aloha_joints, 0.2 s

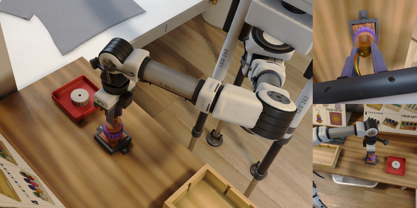R joints -29 114 84 104 66 90 -170, 657 -217 961, 0 1 -100, -100 -5 0, 24. Torso joints 544. Base. Camera 1128 185 1784, -55 -32 -77, -62 78 12
[-0.498, 1.981, 1.464, 1.823, 1.147, 1.571, -2.965, 0.22, 0.544, 0.000, 0.000, 0.000]

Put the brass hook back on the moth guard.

[-0.498, 1.975, 1.474, 1.831, 1.155, 1.561, -2.967, 0.00, 0.544, 0.000, 0.000, 0.000]
